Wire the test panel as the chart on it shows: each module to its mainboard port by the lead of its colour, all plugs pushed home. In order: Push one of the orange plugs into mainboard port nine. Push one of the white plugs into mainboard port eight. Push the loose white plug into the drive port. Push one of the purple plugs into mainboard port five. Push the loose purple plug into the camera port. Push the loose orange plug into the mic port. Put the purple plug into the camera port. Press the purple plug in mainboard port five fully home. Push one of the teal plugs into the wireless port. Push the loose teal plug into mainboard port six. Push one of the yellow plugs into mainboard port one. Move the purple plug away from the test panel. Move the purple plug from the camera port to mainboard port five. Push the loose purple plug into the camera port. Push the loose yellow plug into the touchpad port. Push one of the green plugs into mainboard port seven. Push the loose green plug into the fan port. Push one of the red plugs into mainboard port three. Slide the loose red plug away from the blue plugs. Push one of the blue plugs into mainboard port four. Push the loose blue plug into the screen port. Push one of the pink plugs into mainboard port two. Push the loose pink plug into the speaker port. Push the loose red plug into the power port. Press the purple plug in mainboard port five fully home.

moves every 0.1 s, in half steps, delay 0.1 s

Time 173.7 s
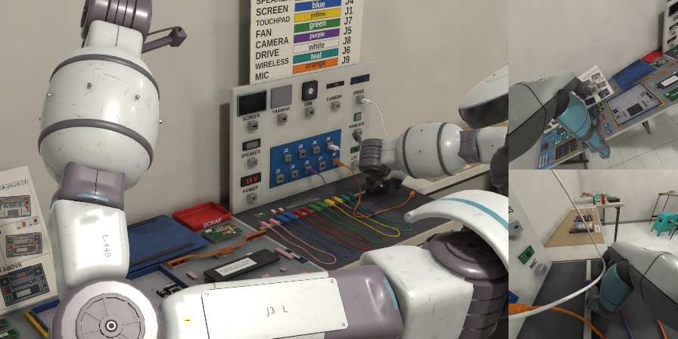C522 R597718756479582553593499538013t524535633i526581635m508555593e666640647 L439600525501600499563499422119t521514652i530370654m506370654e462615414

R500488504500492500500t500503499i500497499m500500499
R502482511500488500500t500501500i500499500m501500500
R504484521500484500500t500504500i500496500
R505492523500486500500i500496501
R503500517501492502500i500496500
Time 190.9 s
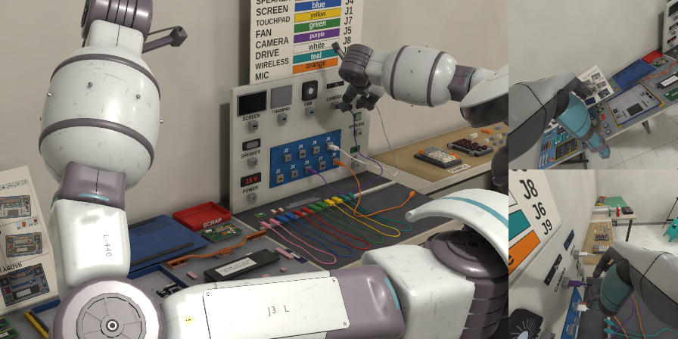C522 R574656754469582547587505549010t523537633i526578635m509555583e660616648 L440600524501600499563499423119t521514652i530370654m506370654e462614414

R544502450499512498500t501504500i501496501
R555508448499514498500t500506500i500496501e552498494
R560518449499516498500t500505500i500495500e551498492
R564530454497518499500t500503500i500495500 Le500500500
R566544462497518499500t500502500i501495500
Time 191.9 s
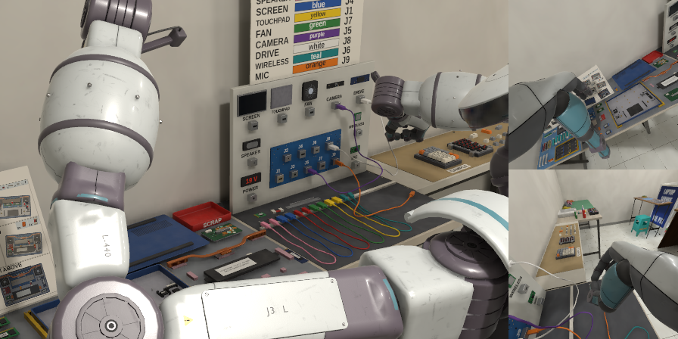C522 R607672733486582555598503521000t524547634i528566636m509554593e687622644 L439600524501600499563499422119t521514652i530370654m506370654e462615414

R550558490499502498500t500500499i500499499e541514487
R537546492499486498500t501503498i501496498m500500498
R530532496502478499500t501501498i501497498m500499496
R532538495502478499500
R537554496500494500500t500502499i500498499m500500496
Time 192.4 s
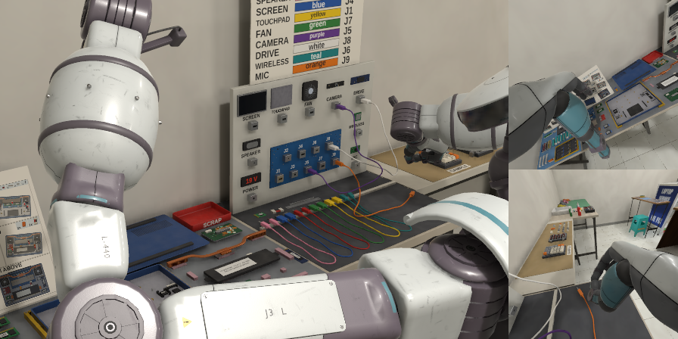C522 R620688730485582555597501526000t524548633i528565635m509554590e701627639 L439600525501600499563499422119t521514652i530370654m506370654e462616415

R538570498500508500500m500500497e509516495
R529578501501514497500m500501497e494516501
R519574505501516497500m500501498e481520507
R510570508500514500500e470528511
R499560510502512499500e465522512
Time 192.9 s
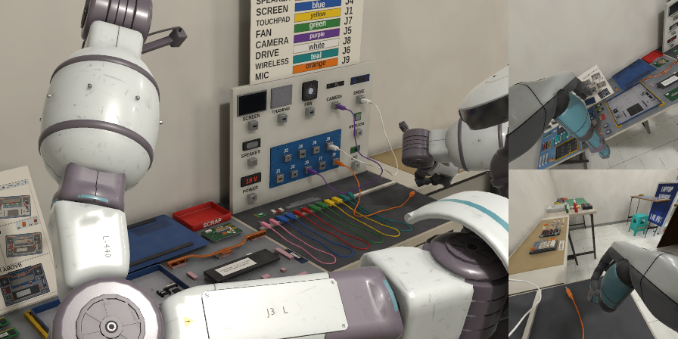C522 R629707730490582556598500518000t524548633i528565635m509555586e699633639 L439600525501600499563499422119t521514652i530370654m506370654e462615414

R495554510501510497500
R488544512500510500500
R483524522500514500500t500501499i500499499
R478506532500520500500
R473496540500524500500t500498500i500503500m500500501
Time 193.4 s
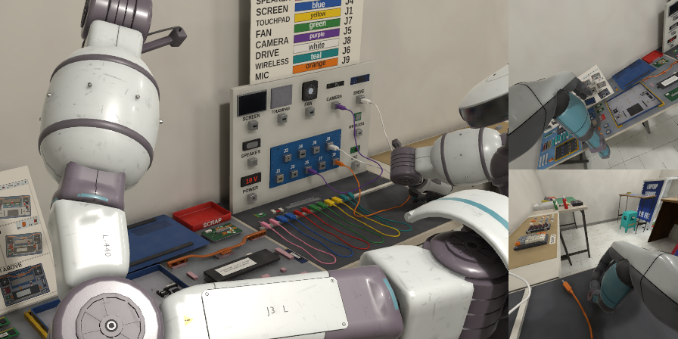C522 R626718735497582557600499506000t524548633i528565635m509555586e686638643 L440600525501600499563499422119t521514652i530370654m506370654e462615414

R473494540500526500500t500492501i499510501m500500503e415508521
R473492537500522500500t500488502i498514500e419504517
R475490536500516500500t500490500i498512500m500500506e430504512
R486494523
R497500507501502497500
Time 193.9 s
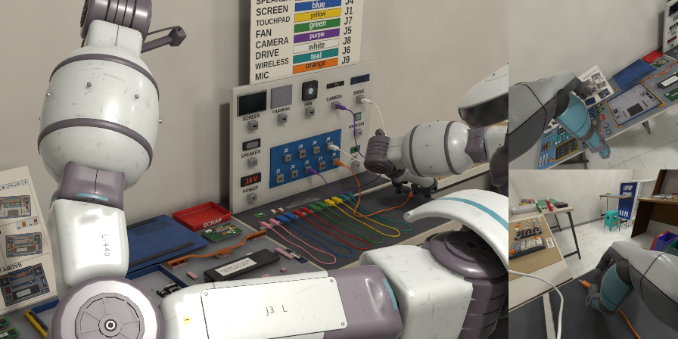C522 R620716746508582556599500487010t524537633i526579635m509554591e667640647 L439600525501600499563499423119t521514652i530370654m506370654e462615414

hold
hold
R502502511501502502500
R505508520500504504500
R505520516
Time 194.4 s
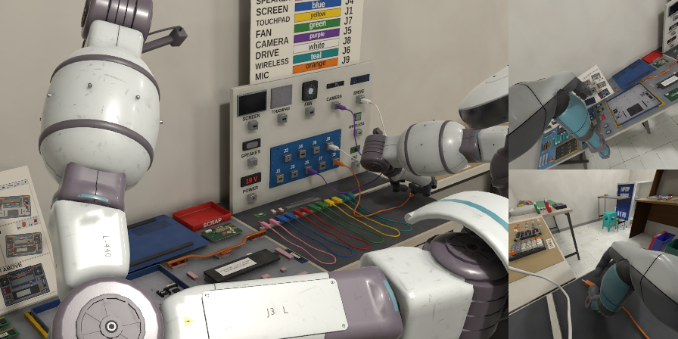C522 R620716747509582557599499486012t524536633i526581635m509555593e666640647 L440600524501600499563499422119t521514652i530370654m506370654e462615414

R502528508
R499522503
R500510500
R500504500
hold
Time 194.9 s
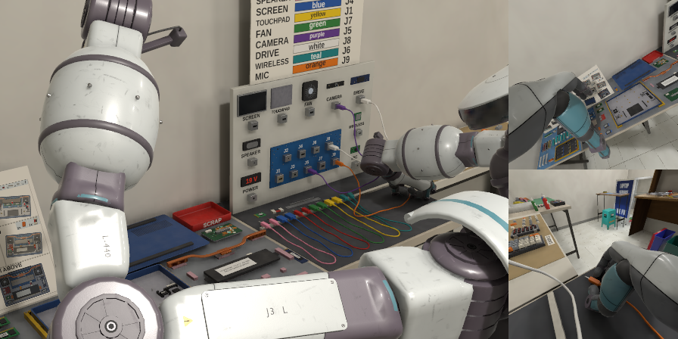C522 R620721749508582557599501485011t524536633i526581635m509555593e664643647 L439600525501600499563499422119t521514652i530370654m506370654e462615414

Rt500500501
Rt500501500i500499500
Rt500504500i501495500
hold
Ri500495500
Ri500495500
Rt499502500
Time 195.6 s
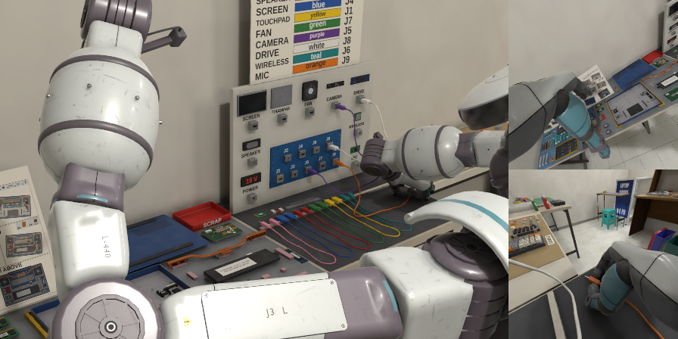C522 R620721749508582557599501485006t525539633i527576635m509555593e664643647 L439600524501600499563499422119t521514652i530370654m506370654e462615414

Rt499503500i500496500
Rt499504500i500495500
Rt499500500i500499500
Rt500503499i501497498m500500497
Rt500506497i501494496m500499496
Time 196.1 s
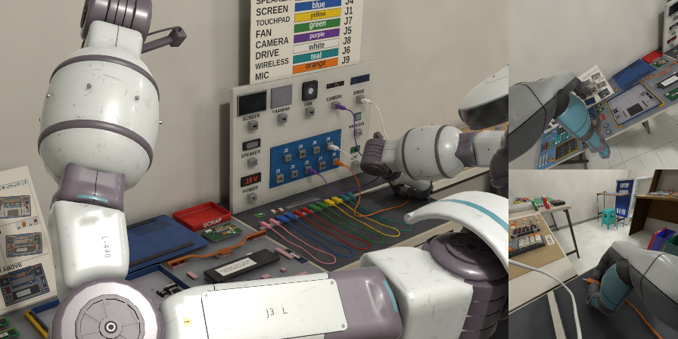C522 R620721749508582557599501485001t525541633i527571636m509555593e664643647 L439600524501600499563499422119t521514652i530370654m506370654e462615414

Rt500507497
Rt500508497i501492496m500500496
Rt501508498m500500496
Rm500500496
Rm500500496
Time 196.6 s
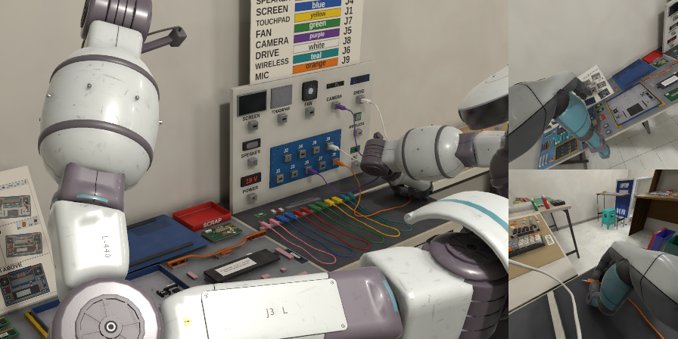C522 R620721749508582557599501485000t524543632i527570635m509554586e664643647 L439600524501600499563499422119t521514652i530370654m506370654e462615414

Rm500500496
hold
Rm500500496
Rt501508497i502491495m500501497
R503500501t501509497i502490495
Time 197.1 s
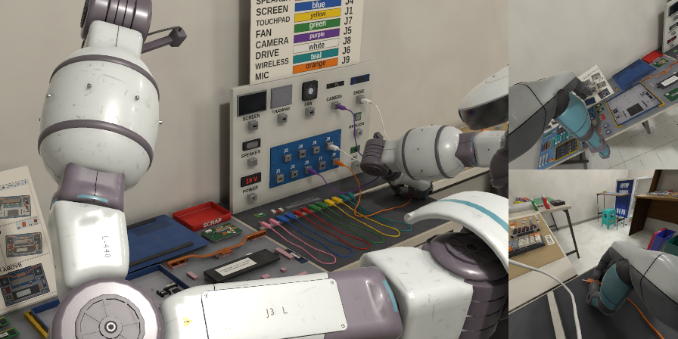C522 R620721749508582557599501485000t525543632i527570635m509554581e664643647 L439600524501600499563499422119t521514652i530370654m506370654e462615414

R503498501t501510497m500501499
R502492499t501508497i501491495m500501499
R502486499t501505499i501494497
R506480499500490500500t501503499i501495497
R512478497500478500500
